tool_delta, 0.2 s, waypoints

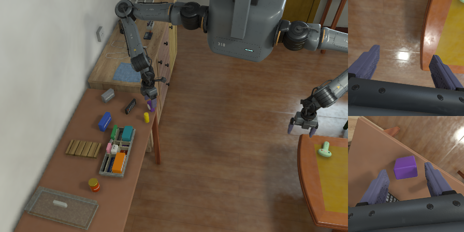R -157 1235 1227, 0 100 0, 56 0 -83, 67. L 611 1228 987, 0 100 0, 97 0 -24, 94. Base. Camera 1974, -2 74 67, 100 2 0

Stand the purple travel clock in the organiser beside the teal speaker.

R501500509500500500471 L500500500 B500500500
